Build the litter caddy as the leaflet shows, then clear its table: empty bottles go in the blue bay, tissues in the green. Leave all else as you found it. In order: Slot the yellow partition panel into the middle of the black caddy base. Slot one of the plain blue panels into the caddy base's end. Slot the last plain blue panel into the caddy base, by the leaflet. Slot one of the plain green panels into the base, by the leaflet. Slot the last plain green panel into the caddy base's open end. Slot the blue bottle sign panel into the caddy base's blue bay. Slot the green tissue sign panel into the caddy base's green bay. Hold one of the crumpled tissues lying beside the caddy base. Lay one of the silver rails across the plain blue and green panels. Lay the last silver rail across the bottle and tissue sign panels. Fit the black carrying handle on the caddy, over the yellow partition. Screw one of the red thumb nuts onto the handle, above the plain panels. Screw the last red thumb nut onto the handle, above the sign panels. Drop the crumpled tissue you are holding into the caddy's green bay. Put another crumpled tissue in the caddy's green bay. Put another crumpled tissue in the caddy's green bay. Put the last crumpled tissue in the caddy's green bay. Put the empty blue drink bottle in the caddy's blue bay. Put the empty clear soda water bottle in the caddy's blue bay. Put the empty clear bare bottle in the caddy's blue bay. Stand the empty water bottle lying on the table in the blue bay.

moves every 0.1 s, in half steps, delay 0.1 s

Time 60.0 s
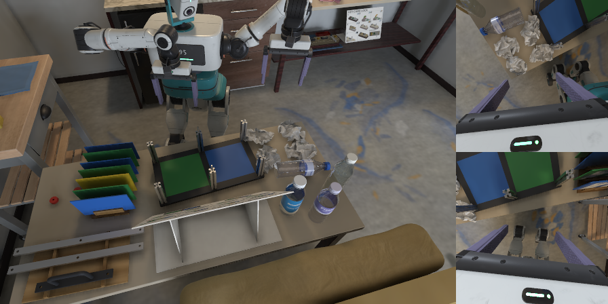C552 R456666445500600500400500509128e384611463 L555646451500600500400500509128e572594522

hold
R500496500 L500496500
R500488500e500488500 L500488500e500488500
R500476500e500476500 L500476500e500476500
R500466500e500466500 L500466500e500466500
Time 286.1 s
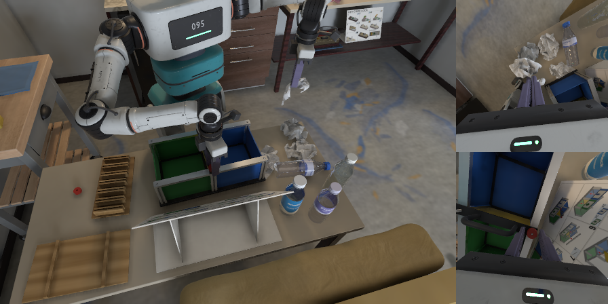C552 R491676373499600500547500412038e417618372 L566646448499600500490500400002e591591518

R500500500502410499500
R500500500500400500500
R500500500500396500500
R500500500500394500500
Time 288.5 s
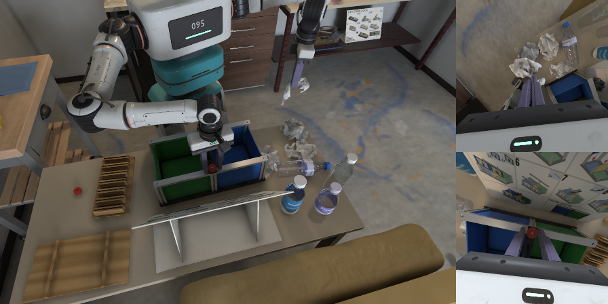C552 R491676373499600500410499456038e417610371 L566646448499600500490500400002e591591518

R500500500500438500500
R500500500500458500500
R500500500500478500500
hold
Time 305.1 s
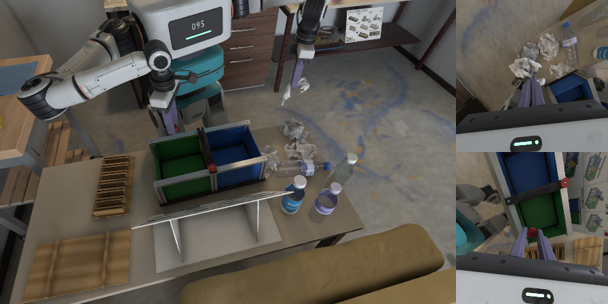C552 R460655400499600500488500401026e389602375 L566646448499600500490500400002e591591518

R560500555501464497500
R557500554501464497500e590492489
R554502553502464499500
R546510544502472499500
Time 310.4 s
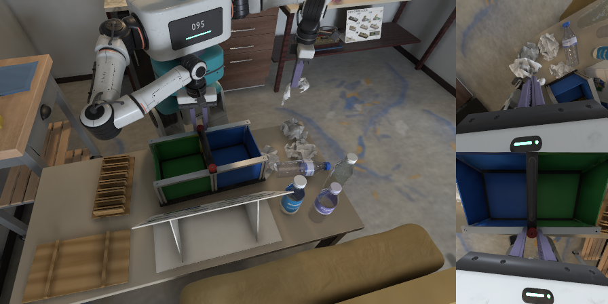C552 R478675418500600500401500486026e420619372 L566646448499600500490500400002e591591518

R500504500498604501500
R500502500498604501500e502500499
R500502500500602500500e501482497
R500502500500602500500
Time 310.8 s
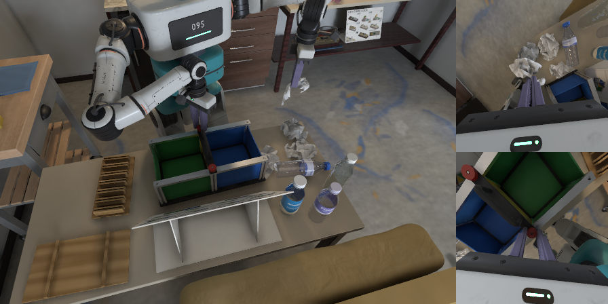C552 R478675418500600500426500567026e420620373 L566646448499600500490500400002e591591518

R500502500500602500500
R500502500498602501500e503506501
R500502500498602501500
R500502500498602501500
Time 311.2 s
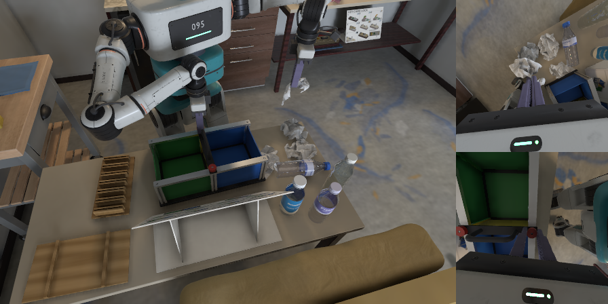C552 R478675418500600501494499600026e420620373 L566646448499600500490500400002e591591518

R500502500498602501500e503486497
R500502500498602501500
R500502500498602501500
R500502500498602501500e503506501
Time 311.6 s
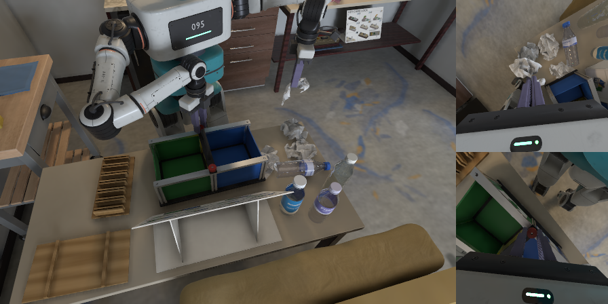C552 R478675418500600501566499575026e419619372 L566646448499600500490500400002e591591518

R500502500498602501500
R500502500499602503500
R500502500499600503500
R500502500498592501500
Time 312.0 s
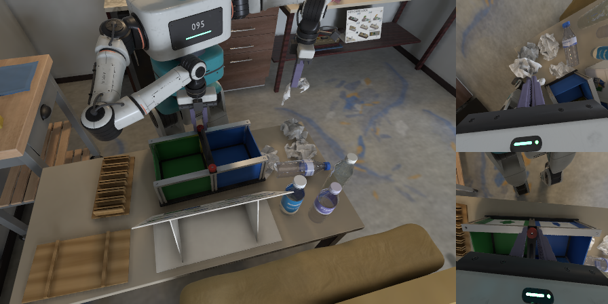C552 R478675418500600500600500508026e419620373 L566646448499600500490500400002e591591518

R500502500500580500500
R500502500501562502500
R500502500501544502500
R500502500500522500500
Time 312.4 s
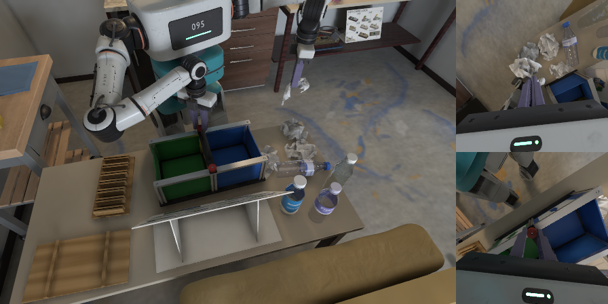C552 R478675418500600500589500455026e420623373 L566646448499600500490500400002e591591518

hold
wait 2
R500502500501500502512
hold
hold
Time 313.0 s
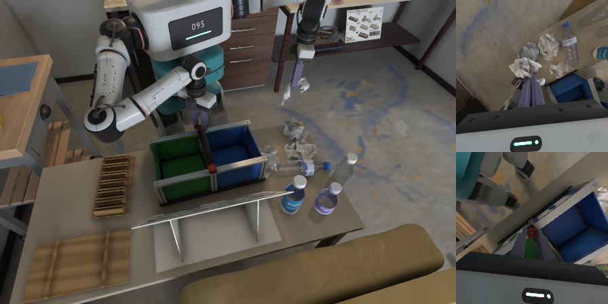C552 R478675418500600500586500449026e420623374 L566646448499600500490500400002e591591518

hold
hold
hold
R500500500500496500500
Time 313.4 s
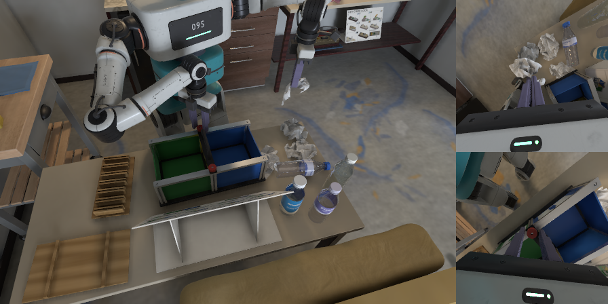C552 R478676418500600501586501449038e420623374 L566646448499600500490500400002e591591518

R500500500500484500500
R500500500500468500500
R500500500500446500500
R500500500500428500500
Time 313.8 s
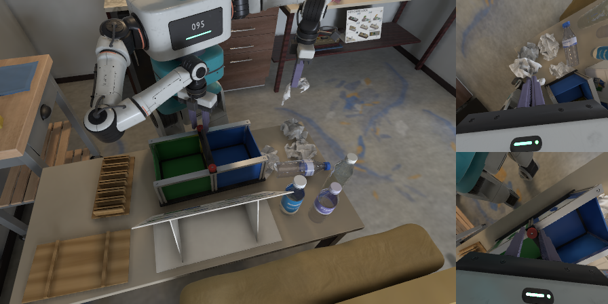C552 R478676418499600500592501460038e420623373 L566646448499600500490500400002e591591518

R500500500500412500500
R500500500502400499500e498482496
R500500500502396499500
R500500500500396500500
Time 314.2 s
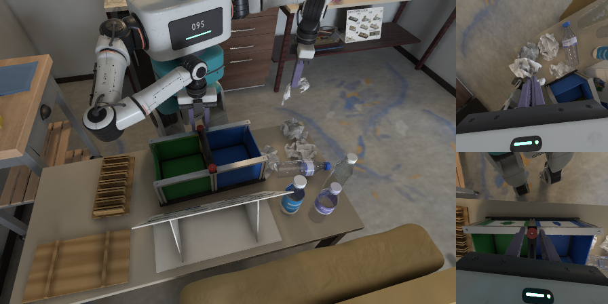C552 R478676419499600500599501514038e420620373 L566646448499600500490500400002e591591518

R500500500500396500500
R500500500502396499500
R500500500502394499500
R500500500500394500500
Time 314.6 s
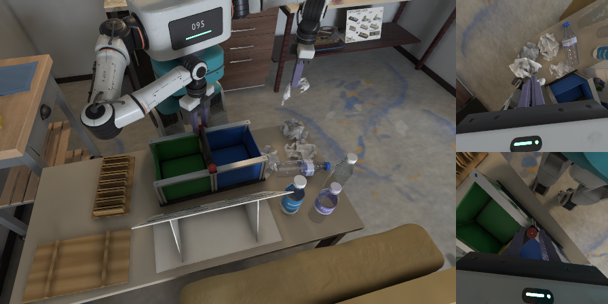C552 R478676418499600500551500586038e420618372 L566646448499600500490500400002e591591518

R500500500500396500500
R500500500502396499500
R500500500502396499500
R500500500500396500500
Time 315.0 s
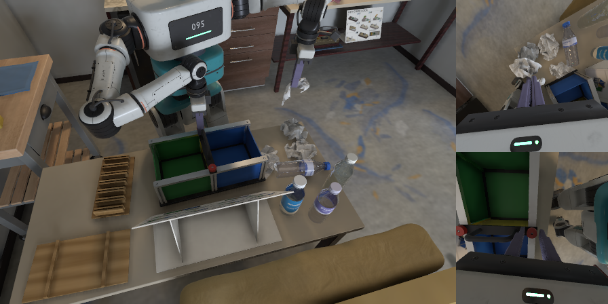C552 R478676419500600500474500597038e420616372 L566646448499600500490500400002e591591518

R500500500500394500500
R500498500500394500500e501484497
R500500500500396500500
R500500500501396502500
